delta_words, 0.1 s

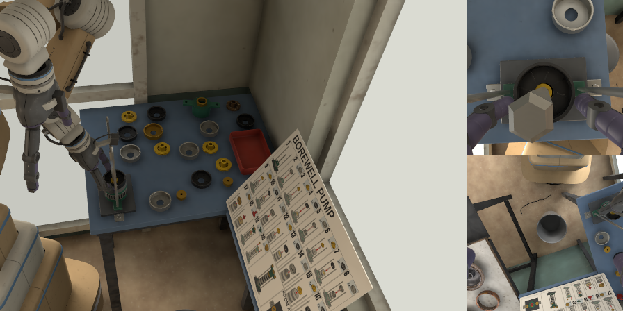R -235 637 547, 0 100 0, 14 0 99, 126, tips 0 -74 146, 0 74 147. L -205 998 777, 37 93 9, 25 -1 -97, 55, tips 0 36 146, 0 -36 146. Base. Camera 1080, 8 75 66, 99 -11 0

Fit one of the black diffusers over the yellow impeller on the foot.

R right 0 tipaway 0 L left 12 up 22 near 11 tipaway 1 open 2t500503500i500498500
